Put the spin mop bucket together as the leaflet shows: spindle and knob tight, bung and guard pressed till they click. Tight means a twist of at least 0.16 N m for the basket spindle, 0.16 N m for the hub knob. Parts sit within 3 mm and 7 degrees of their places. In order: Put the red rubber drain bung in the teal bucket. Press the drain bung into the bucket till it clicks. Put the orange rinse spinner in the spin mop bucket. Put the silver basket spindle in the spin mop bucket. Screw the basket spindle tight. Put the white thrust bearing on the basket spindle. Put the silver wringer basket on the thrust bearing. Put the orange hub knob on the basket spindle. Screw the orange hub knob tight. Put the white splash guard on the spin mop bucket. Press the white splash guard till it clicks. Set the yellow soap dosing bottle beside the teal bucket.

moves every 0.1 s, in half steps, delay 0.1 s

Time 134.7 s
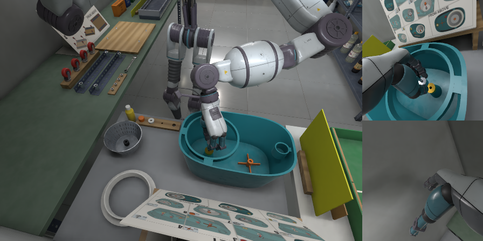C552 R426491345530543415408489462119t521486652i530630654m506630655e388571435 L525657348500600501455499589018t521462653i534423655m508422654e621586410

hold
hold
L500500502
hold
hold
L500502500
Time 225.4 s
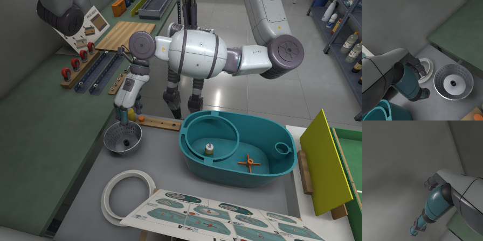C552 R426491346530543415408489462119t521486652i530630654m506630655e388571435 L448633363501600499542500591038t522472653i533414655m509413655e574593390

L422560517500510502500t500497500m500502500e438528507
L443580512500512502500t500498500
L464586506498512502500t500494499i500503499m500502499
L484584501498510502500t500499500i500500499m500501500
L496572501500508502500t500499500i500501500m500501500
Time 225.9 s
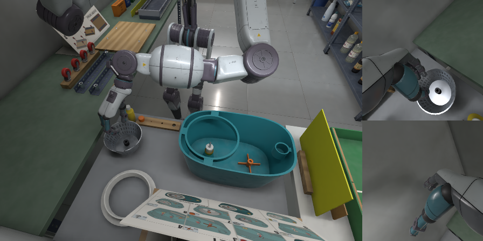C552 R426491346530543415408489462119t521486652i530630654m506630655e388571435 L434652366501600500551500586031t522468652i533418654m509416654e563600393

L500548500500506502500t500497500i500501500m500502500e508510510
L502522500t500501500i500499500m500499500e507502503
Lt500500501m500499500e506500501
L502504502
hold
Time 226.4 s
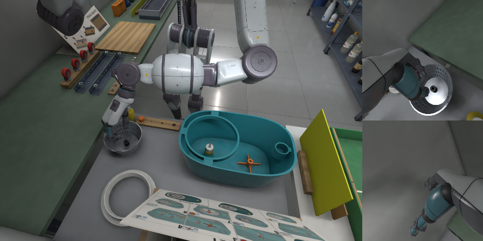C552 R426491346530543415408489462119t521486652i530630654m506630655e388571435 L434658366500600500553500585032t522468654i533416654m509416654e564602394

L500512500
L498532500
L498552500
L500560500e499516515
L500558498e499514513
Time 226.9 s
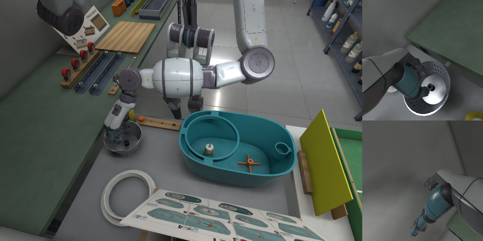C552 R426491346530543415408489462119t521486652i530630654m506630655e388571435 L433666366500600500553500585032t522468654i533416654m509416654e563604396

L500554500e499516515
L502548502e499516515
L500538500e500512510
L500526498
hold
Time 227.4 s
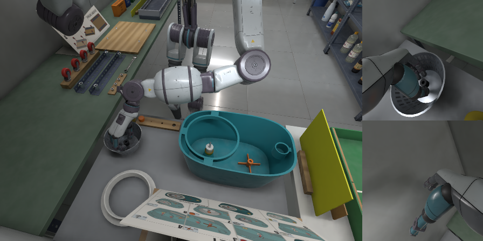C552 R426491346530543415408489462119t521486652i530630654m506630655e388571435 L434679366500600500553500585032t522468654i533416654m509416654e562608400

hold
hold
hold
Lt500495499i500502500m500503500
Lt500493499i500504500m500505500
hold
